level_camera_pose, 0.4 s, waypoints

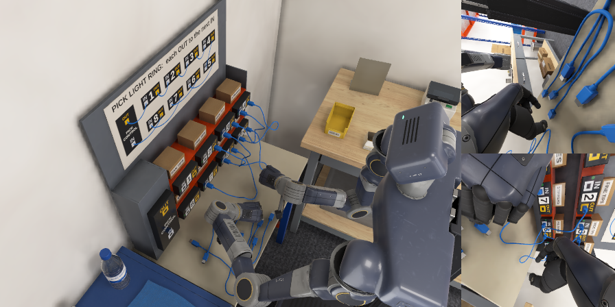R 179 1135 850, 31 71 64, -90 0 43, 14, tips 15 27 124, 15 68 126, 6 44 74, -10 40 66, -21 40 59. L 101 1222 748, 15 73 66, -98 0 22, 15, tips 15 -26 124, 15 -68 125, 6 -43 74, -10 -40 66, -22 -40 59. Base. Camera 1280, 1 76 65, 100 -1 0
R545784462531571564410500543014t500500500i500500500m500500500r500500500l500500500 L525805437515573566402500522015t500500500i500500500m500500500r500500500l500500500 B500500500

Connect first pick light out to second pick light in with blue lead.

R545784462531571564410500543013i500499500m500499500 L530810445516571569403500523015i499501500
